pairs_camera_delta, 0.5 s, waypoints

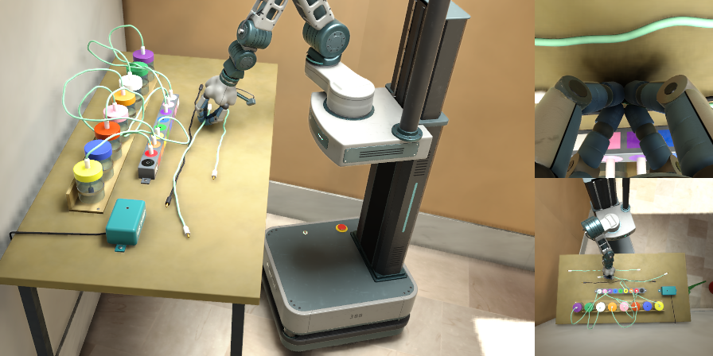R -195 -195 1907, -47 65 60, -74 8 -66, 8, tips 0 -12 158, 13 0 159, 0 15 159, -13 0 159. Base. Camera 1049, 6 -79 -61

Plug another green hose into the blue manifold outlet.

position x=+0 y=+2 z=+0 rotation rx=+0.0 ry=+0.0 rz=+0.0 grip=+24 thumb thumb_x=+0 thumb_y=-13 thumb_z=-1 index index_x=+12 index_y=+0 index_z=-1 middle middle_x=+0 middle_y=+11 middle_z=-1 ring ring_x=-12 ring_y=+0 ring_z=-2 | base forward=+0 left=+0 turn_left=+0.0
